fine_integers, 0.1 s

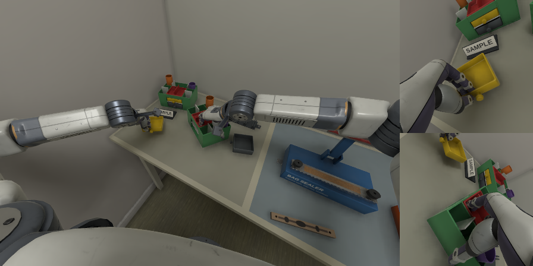R 540 69 88, 17 -4 -99, 45 89 4, 96, tips 15 -10 124, 24 103 125, 7 103 125, -10 40 66, -22 39 60. L 498 356 64, 7 1 -100, -92 -39 -7, 0, tips 14 -39 124, 24 -52 126, 6 -53 125, -10 -42 56, -22 -42 51. Base. Head 14 49. Camera 124 18 536, 64 16 -75, 24 -97 0
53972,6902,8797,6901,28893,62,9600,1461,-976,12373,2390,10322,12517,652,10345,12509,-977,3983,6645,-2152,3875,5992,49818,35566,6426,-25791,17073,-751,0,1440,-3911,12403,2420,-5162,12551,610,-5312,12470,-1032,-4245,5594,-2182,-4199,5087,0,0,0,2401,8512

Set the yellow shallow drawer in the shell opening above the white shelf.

53946,6530,7747,6950,29028,-518,8321,1460,-978,12410,2443,10194,12593,718,9658,12668,-978,3985,6657,-2134,3877,6007,50695,32526,6330,-22119,21549,-1246,12,1680,-5352,11845,2151,-4429,12230,550,-4672,12200,-1059,-4274,5568,-2143,-4195,5080,1,5,0,2384,8511
